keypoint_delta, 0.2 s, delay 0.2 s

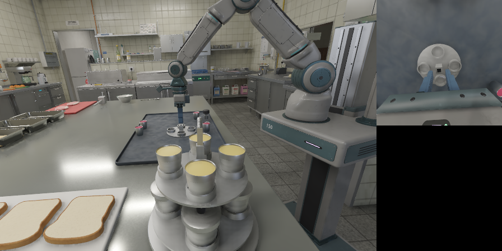R -46 253 809, 0 100 0, -4 0 100, 30. Camera 1170, -2 33 94, 100 5 0

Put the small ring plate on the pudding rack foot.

R500527500
